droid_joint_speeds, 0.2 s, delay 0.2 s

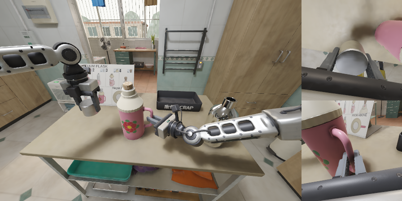R joints 91 30 -123 110 -39 -33 -51, 491 49 104, 59 78 -21, 80 -60 0, 13. L joints 120 59 -112 101 106 -91 -141, 435 298 187, 0 0 -100, 0 -100 0, 59. Torso joints 351. Base. Head 6 33. Camera 129 10 444, 83 9 -55, 11 -99 0

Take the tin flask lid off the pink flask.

[0.01, 0.00, 0.00, 0.00, 0.01, 0.00, 0.00, 1.00, -0.39, 0.05, -0.26, 0.04, -0.33, 0.54, 0.00, 0.59, -0.002, 0.000, 0.000, 0.00, 0.00, 0.00]
